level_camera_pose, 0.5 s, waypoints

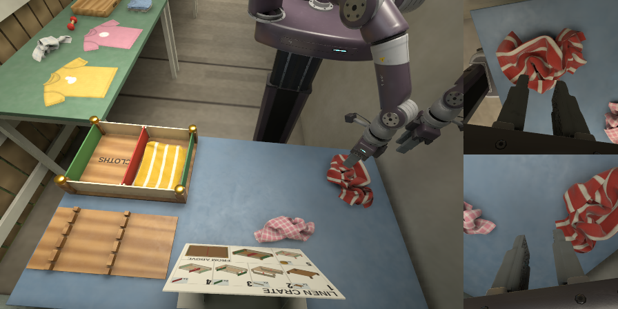R 443 591 387, -1 100 1, 68 0 73, 30. L 636 570 443, 0 100 0, -39 0 -92, 30. Base. Camera 1644, 5 83 55, 100 -6 0
R611648347499600501568500573030 L659642361500600500461500408030 B500500500

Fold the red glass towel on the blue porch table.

B499511501
